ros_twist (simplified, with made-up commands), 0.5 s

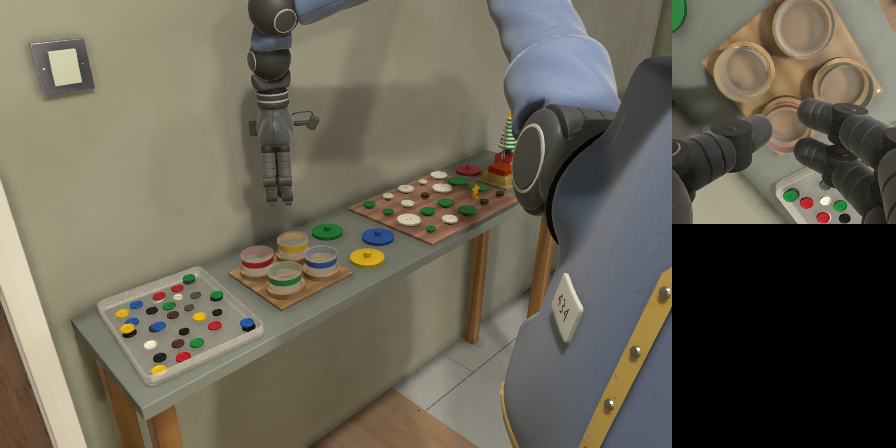R 468 -648 189, 0 -1 -100, 0 100 -1, 16, tips 0 -20 176, 15 18 178, -15 18 178. Base. Camera 387 376 612, -3 -90 -44, -100 4 -3

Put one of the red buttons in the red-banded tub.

twist: {linear: {x: 0.120, y: 0.118, z: 0.000}, angular: {x: 0.00, y: 0.00, z: 0.00}}
gripper: {position: 0.016}
thumb: {thumb_x: 0.000, thumb_y: 0.000, thumb_z: 0.000}
index: {index_x: 0.000, index_y: 0.000, index_z: 0.000}
middle: {middle_x: 0.000, middle_y: 0.000, middle_z: 0.000}
cmd_vel: {linear: {x: 0.000, y: 0.000}, angular: {z: -0.002}}
